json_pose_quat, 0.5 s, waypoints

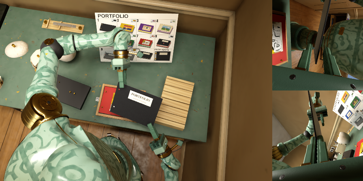R 349 30 979, 11 94 33, 48 24 -84, 2. L 349 248 1040, -47 -74 -49, -49 -25 84, 25. Base. Camera 212 -58 2019, 17 24 -96, 82 -58 0
{"right": {"position": [0.349, 0.030, 0.979], "rotation": [0.782, -0.569, -0.102, -0.234], "gripper": 0.002}, "left": {"position": [0.349, 0.248, 1.040], "rotation": [0.501, 0.786, -0.354, -0.071], "gripper": 0.025}, "base": [0.000, 0.000, 0.000]}

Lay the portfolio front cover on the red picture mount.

{"right": {"position": [0.338, 0.056, 0.939], "rotation": [0.735, -0.653, -0.080, -0.164], "gripper": 0.000}, "left": {"position": [0.341, 0.256, 1.028], "rotation": [0.474, 0.791, -0.383, -0.063]}}
